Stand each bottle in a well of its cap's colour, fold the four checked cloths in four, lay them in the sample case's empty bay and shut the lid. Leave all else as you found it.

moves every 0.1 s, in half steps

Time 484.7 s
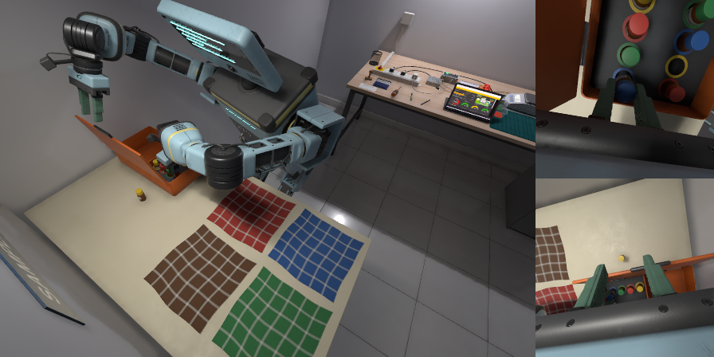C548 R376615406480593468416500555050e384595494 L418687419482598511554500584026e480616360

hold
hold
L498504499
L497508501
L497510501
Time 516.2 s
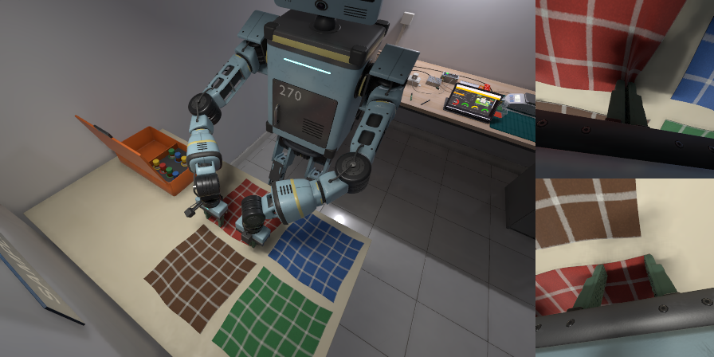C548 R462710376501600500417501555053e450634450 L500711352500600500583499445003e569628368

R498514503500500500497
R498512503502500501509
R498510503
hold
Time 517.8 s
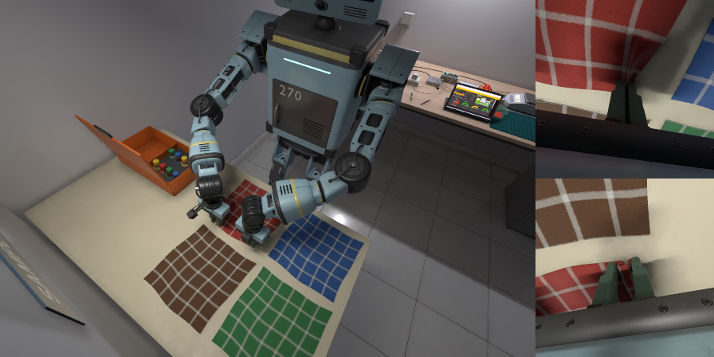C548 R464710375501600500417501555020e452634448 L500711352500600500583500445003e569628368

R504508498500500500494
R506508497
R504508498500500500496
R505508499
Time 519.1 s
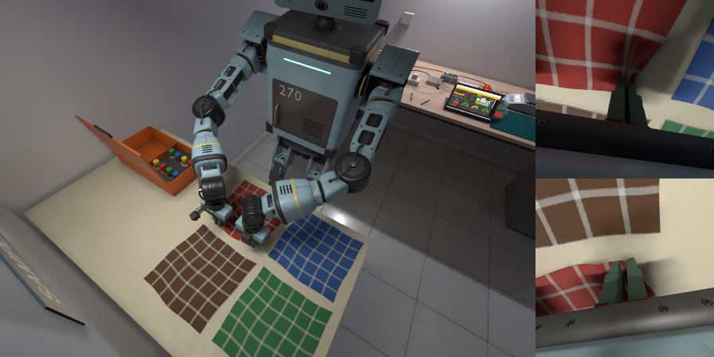C548 R467710373500600500416501555009e454634447 L500711352500600500583500445003e569628368

hold
R502500504 L503498502499500502500
R503492506499500502500 L507490504
R504480509498500503500 L508478507498498503500
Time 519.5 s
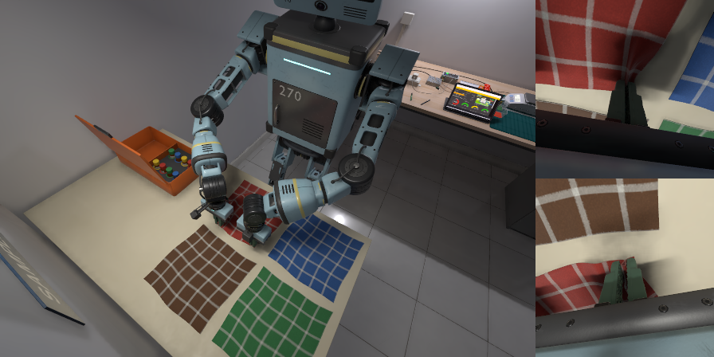C548 R467708374499600499416500555009e453634447 L501709353499600499584500445003e571627367

R506470510495498504500 L508470510495498504500
R508468514495500504500 L510468515495500504500
R510468515496500502500 L510468515496500502500
R511468516496500502500 L511470516496500502500
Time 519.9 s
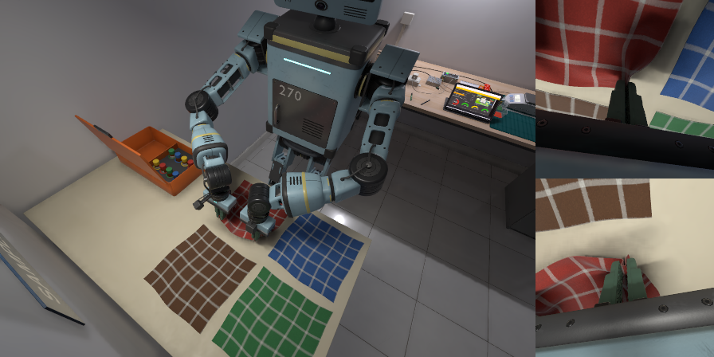C548 R469701377496600495416500555009e448632451 L502702356496600495584501446003e577623363

R512470519495500501500 L512470519496500502500
R513472521494500503500 L512470519494500503500
R514472520495500504500 L514472520494500503500
R514474520496500502500 L516474521496500502500
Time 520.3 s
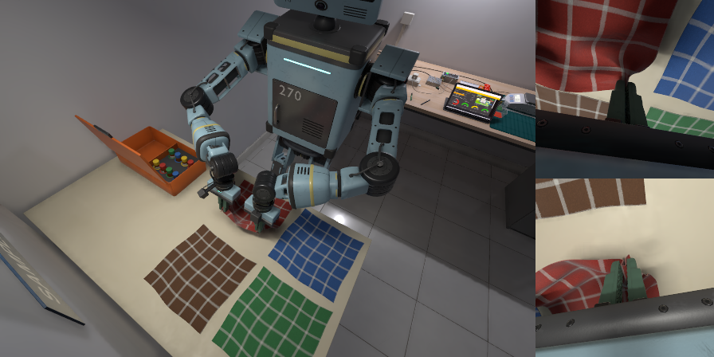C548 R471695381494599491416500555009e443631455 L505696360494599491584500445003e582619360

R515474523496500502500 L516474521496500502500
R514476524495500504500e480488514 L515474523495500504500
R516476524494500503500 L515476525495500504500
R517478526495500501500 L517478526494500503500
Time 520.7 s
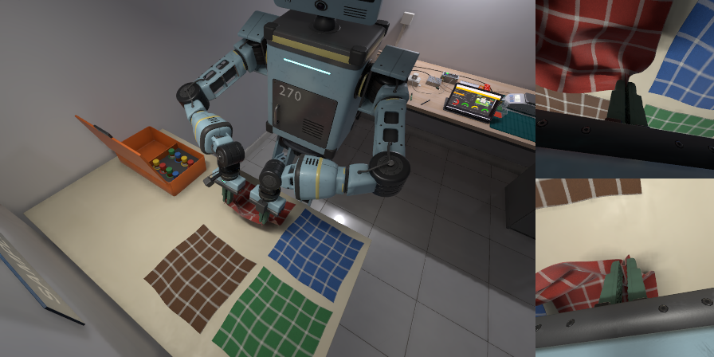C548 R475688386491599487416500555009e439629458 L509689365491599487584501445003e586617358

R519480527496500502500 L517480526494500503500
R519484527495500504500 L518484529496500502500
R520488528495500504500 L519488530496500502500
R519490530496500502500 L520490528496500502500
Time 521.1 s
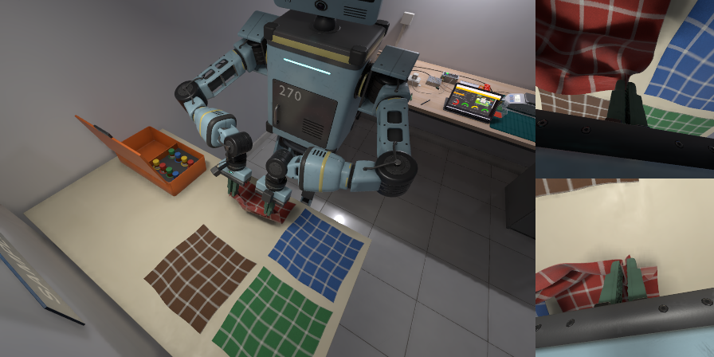C548 R479685392488598483416499555009e437628461 L513686372488598483584501445003e590615357

R518492529496500502500 L519492527496500502500
R515494525 L515494525496500502500
R513496521497500501500 L513496521
R510498515 L511498516497500501500
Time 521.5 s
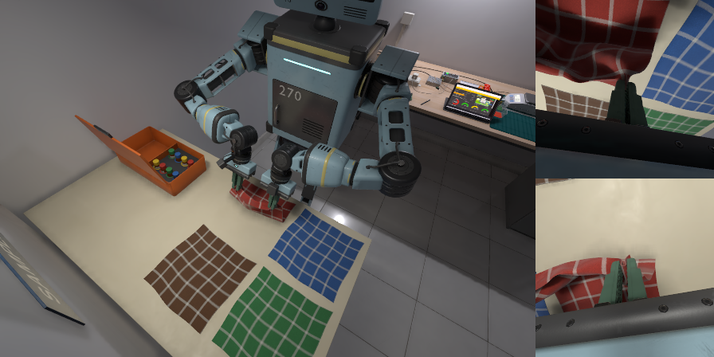C548 R482683397487597480416500555009e435629463 L516684376487597481584501445003e592615357

R507500511 L507500511
R504500505500500500500 L503500506
R502500501 L501500503
hold
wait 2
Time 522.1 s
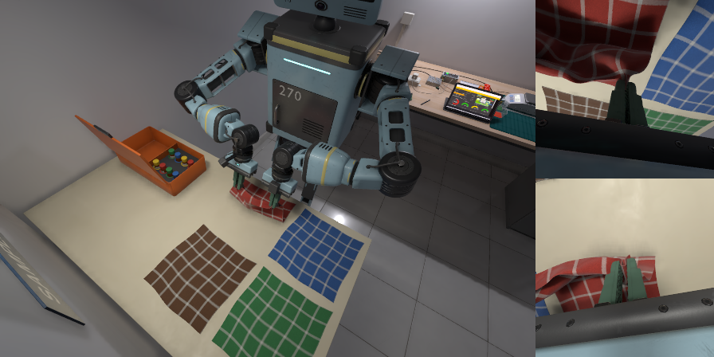C548 R483683398487597480416500555009e435630464 L517684378487597480584500445003e592615357

hold
hold
R503500506497500501500 L503502506499500502500
R508502514496500502500 L509502512
R513504521496500502500 L514504520496500502500
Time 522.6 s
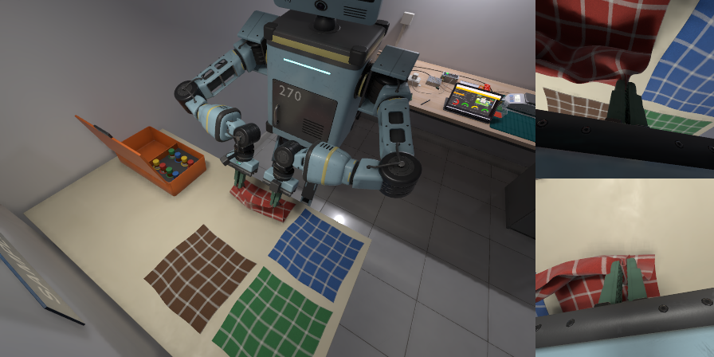C548 R484684400486597479416500555009e435630464 L518684379486597479584501445003e593616357

R517506526495500504500e499504506 L517504526494500503500
R520508528494500503500e499506506 L519508530492500505500
R520508528494500503500e502510508 L519510530492498505500
R519512530494500503500e504514509 L519512530494498503500
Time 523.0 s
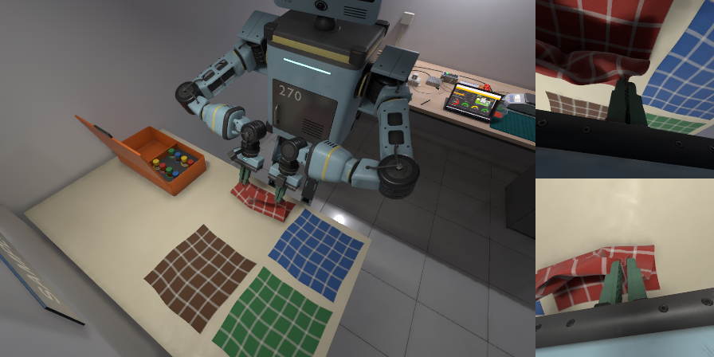C548 R488685407483595474416500555009e435632466 L522686386482595474584501446003e593618357

R518512529492500505500 L518512529494500503500
R518518529492500505500 L518518529494500503500
R519520527494500503500 L517520526492500505500
R517522526495500504500 L516524524494500506500
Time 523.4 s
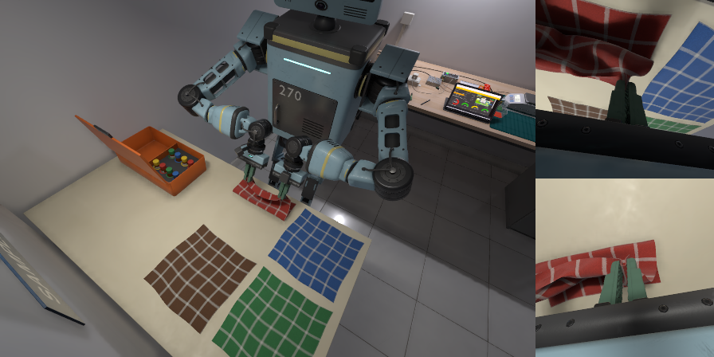C548 R492689413480593469416500555009e436636468 L526690392479593469584500446003e593622359

R516524524495500504500 L515524523495500504500
R515526523494500503500 L515526523494500503500
R515528523494500503500 L515528523494500503500
R513528521494500503500 L513528521495500504500
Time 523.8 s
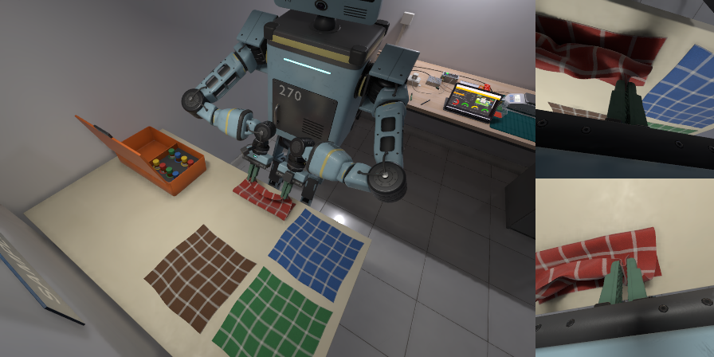C548 R495695418477591465416500555009e438640470 L529696397477591465584500446003e592628361

R512528519496498502500 L510528518496500502500
R511524513496498502500 L510526515496500502500
R508522510496500502500e506510501 L507522511496500502500
R505516508 L505516508
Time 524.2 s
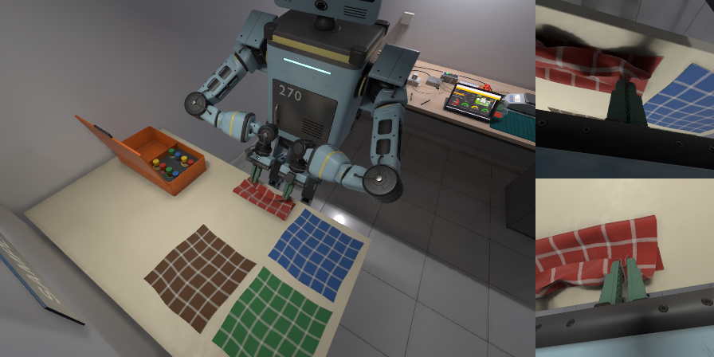C548 R497700420475590463416500555009e440644471 L531701400475589463584501446003e592632363

R501512505 L504512505
R501506503
hold
hold
R499494497497500501500 L498494496497500501500
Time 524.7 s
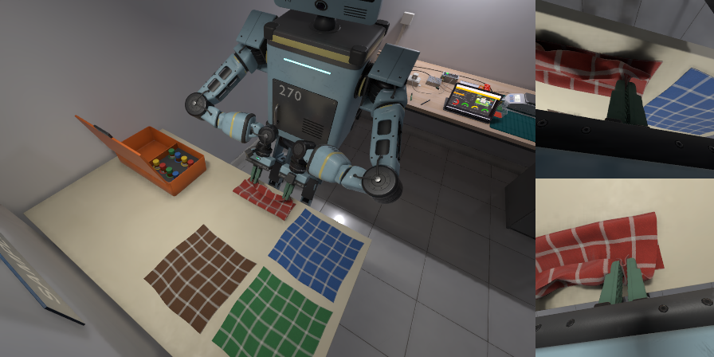C548 R497701421475590463416500555009e440645472 L531702400475589463584500446003e592633363

R495486492 L495486492
R491478488496500502500 L493478489496500502500
R489474484496500502500 L490474485496500502500
R487472479496500502500 L488470481496500502500
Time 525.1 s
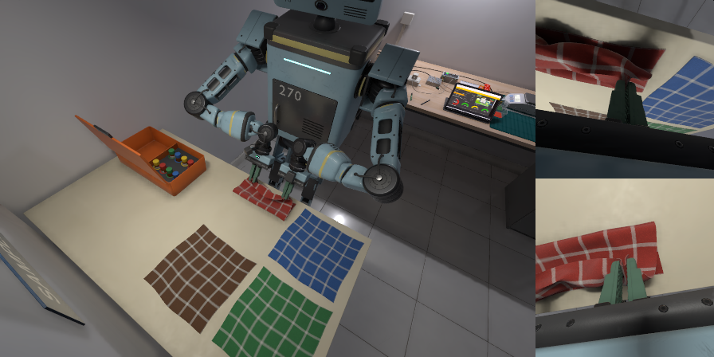C548 R496697419474588460416500555009e439643471 L530698398474588460584500446003e592631362

R485472477495500504500 L485470477495500504500
R485474475495500504500e493480489 L485474475495500504500
R484474472494500503500e491478488 L483476474495500504500
R482476471 L481478473495500501500
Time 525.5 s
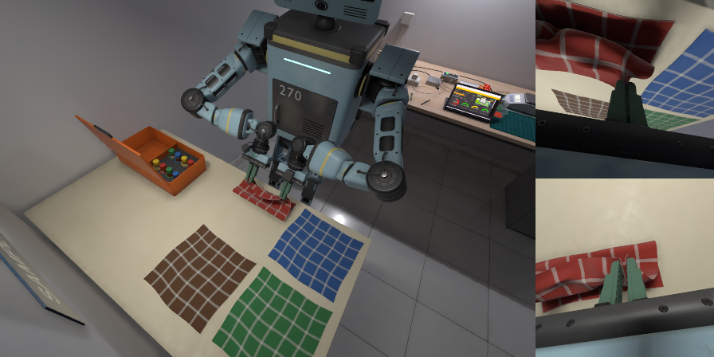C548 R493691413472586457416500554009e438639469 L526692393471586457584501445003e592627360

R481480473496500502500 L482480471495500501500
R481482470495500504500 L481480470495500504500
R481484470495500504500 L481482470495500504500
R480486467495500501500 L481486470496500502500
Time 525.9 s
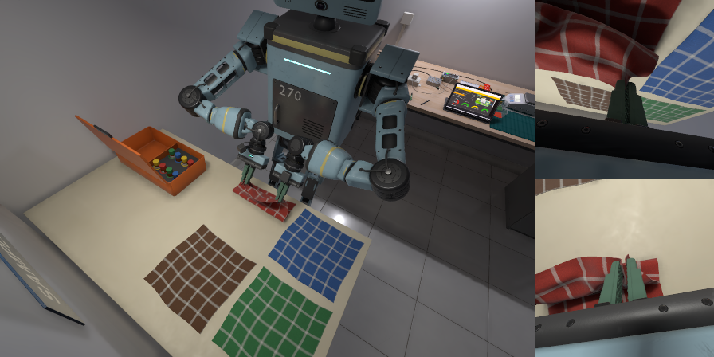C548 R488687407470584454416499555009e437636467 L522688386470583454584501445003e592623359

R479490469495500501500 L481490470496500502500
R479494469495500504500 L480494467495500504500
R480498467495500504500e498488492 L480500467494500503500
R480504467496500502500e497488494 L480506467
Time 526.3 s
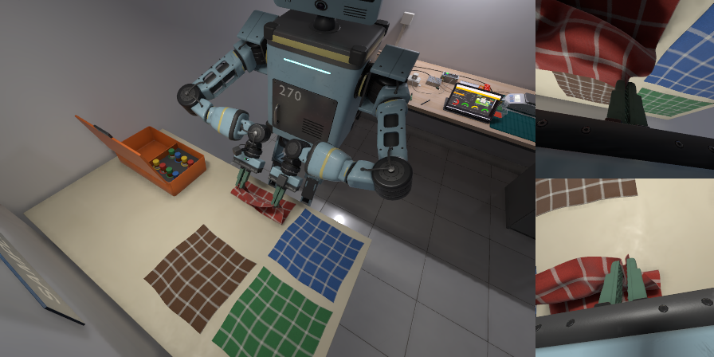C548 R484685400468581452416499555009e436634467 L518686379468581451584500445003e592621358

R481508470496500502500 L481508470496500502500
R484510476496500502500 L484508476496500502500
R488510481496500502500 L488510481496500502500
R490510485497500501500 L491508488
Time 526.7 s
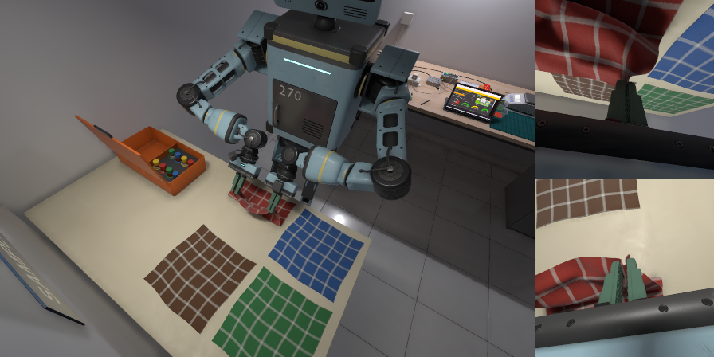C548 R480687394466579450416499555009e436633466 L514688374467579449584500446003e591621358

R494508490 L493506491499500502500
L496504495
hold
R500500500 L500500500
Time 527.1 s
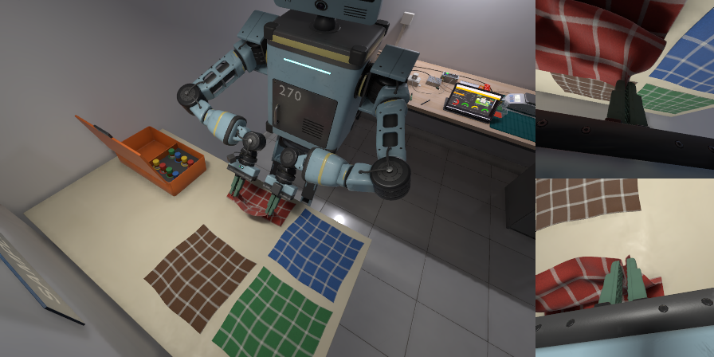C548 R479688393466579449416500555009e436634466 L513689372466579449584501446003e591621359

hold
L502500501
R504502505497500501500 L504502505
R509504512 L507504511497500501500
R512508519496500502500 L512506519496500502500
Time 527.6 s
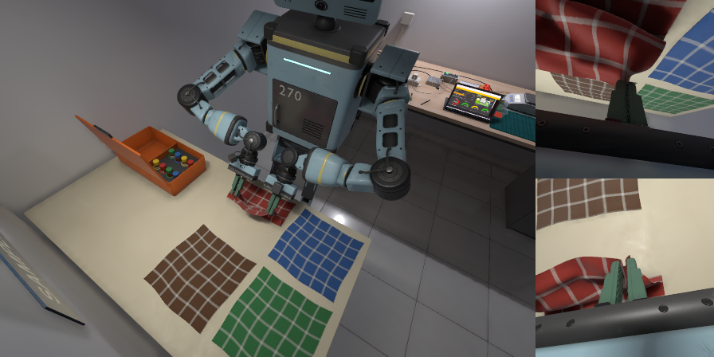C548 R480689394466579448416500555009e436634467 L514690373466578448584501446003e591622359

R515510523 L515508525496500502500
R517512526496498502500e504510505 L518512529496500502500
R519512527495498504500e504512505 L518514529496500502500
R518514529495500504500e506516506 L518514529496500502500e480498502
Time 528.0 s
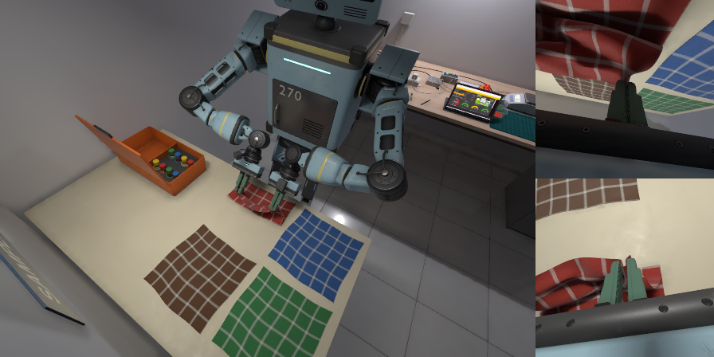C548 R483691399464576446416500554009e437637468 L518692380464576446584501445003e591626360

R519514527496500502500 L518514529496500502500e457472498
R515516525496500502500 L516514528496500502500e444462500
R517518526496500502500 L517518526496500502500e439466506
R517518526496500502500 L517520526496500502500e437472512
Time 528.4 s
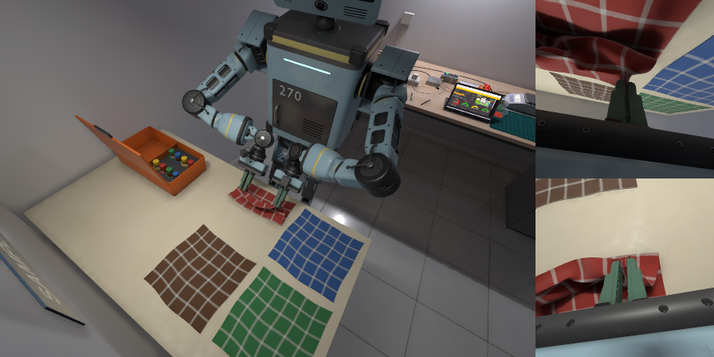C548 R487695405463574443416499554009e439641469 L522695386463574444584501445003e580619360

R517518526496500502500 L519518527496500502500e440478516
R515516525 L517518526496500502500e444486520
R517518526497500501500 L517520526497498501500e449494523
R516518524496500502500 L515520525497498501500e455502525
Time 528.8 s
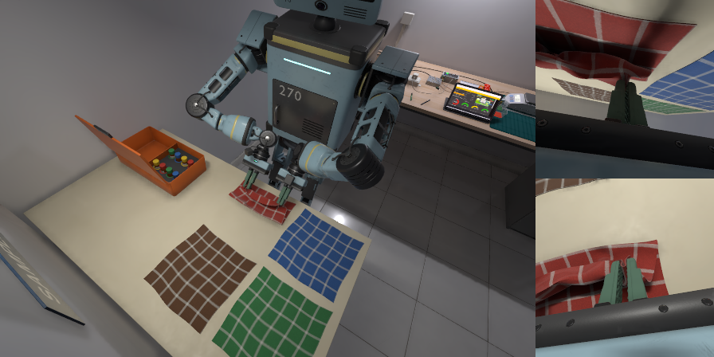C548 R491699411462572442416500555009e441645471 L525700391461571442584501446003e568616364

R516520524496500502500 L515520525497500501500e461506523
R514518520497500501500 L514518520e467508520
R510514515 L511514516497500501500e474508517
R506512513 L509510512e483508513
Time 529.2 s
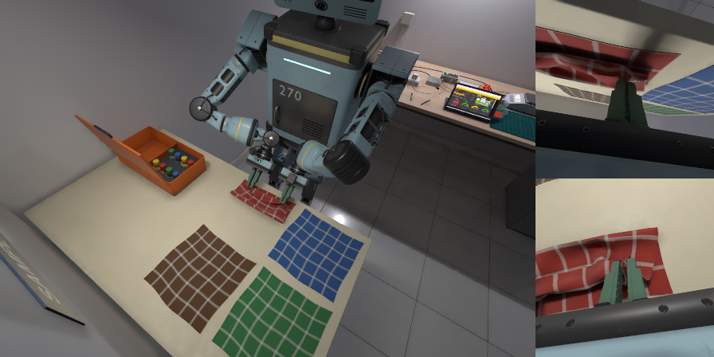C548 R494703415461570440416500555009e444649472 L528703395461570440584500446003e561618369

R504508509499500502500 L504508509e489506510
R502504504 L502506504e495504504
Le497502501
hold
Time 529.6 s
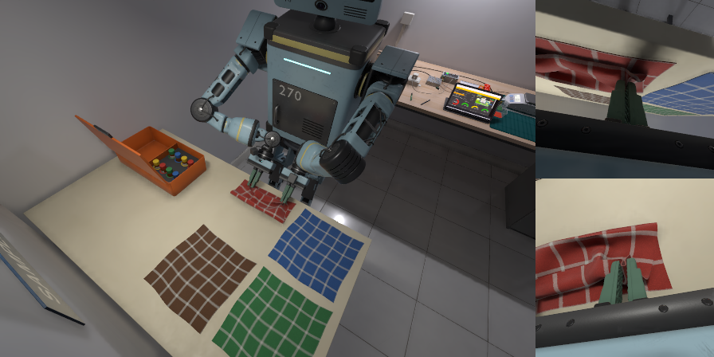C548 R494704416460570440416499555009e444649472 L529705397461570440584500446003e559619370

hold
R502496504 L502494504
R505490508498500499500 L505490508499500502500
R506486510497500501500 L506486510
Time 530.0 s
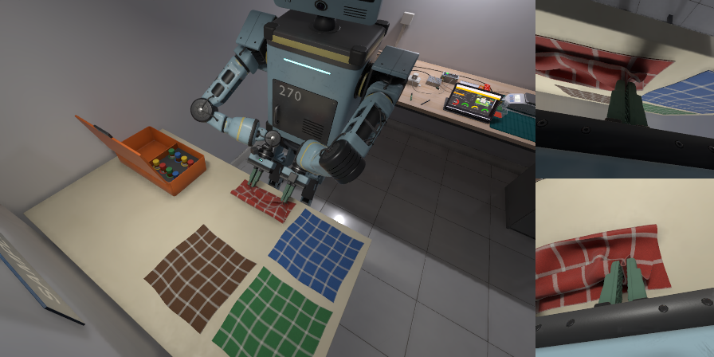C548 R495703417460569440416500555009e444650473 L530703397460569440584500446003e559618370

R507484511496500502500 L508484514496500502500
R507484511 L509484512
R508486510497500501500 L507488511
R505490508 L505490508499500502500
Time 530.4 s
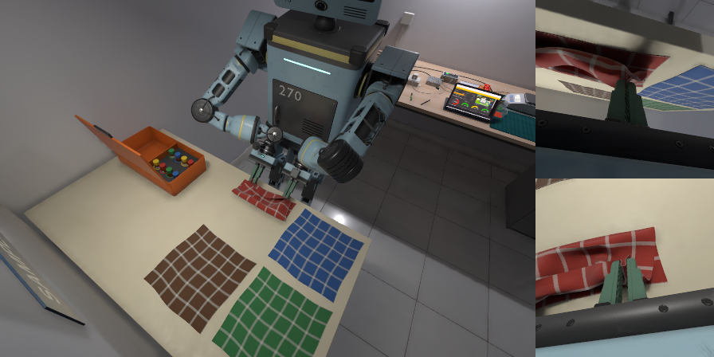C548 R496699419460568438416500555009e445650473 L531700400460568439584501445003e558619371

R504492505 L504492505497500501500
hold
hold
hold
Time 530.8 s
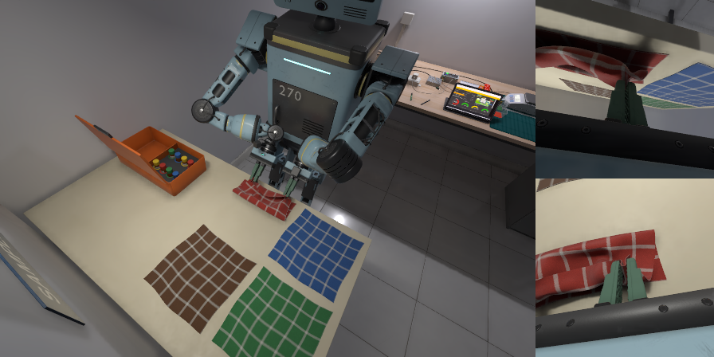C548 R497698420460567438416500555009e445650473 L532699401459567438584500445003e558619372

R496500502 L504500498500500500506
R491500507499500502516 L508500495500500500521
R488500509 L513498494e502492497
R486498512500500500540 L517496491500498500529e500488496
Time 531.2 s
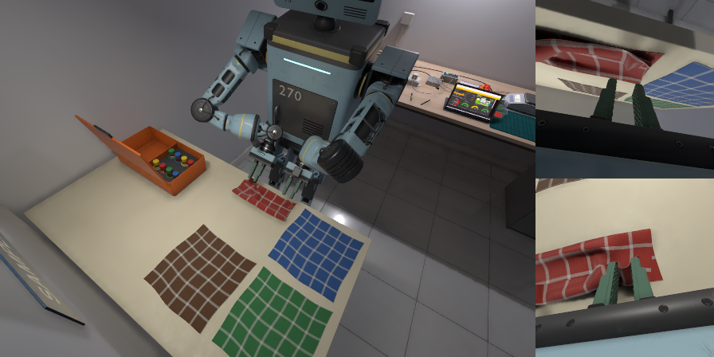C548 R495698421459567438416500555025e444650474 L533699400459567438584500445024e558619371

R485494514501500498500 L517494491501498498500
R486492512504500498500 L516492493504500498500
R490486508506500497500e485484503 L512486495506500497500
R499482506510500494500e489484496 L508484498508502495500
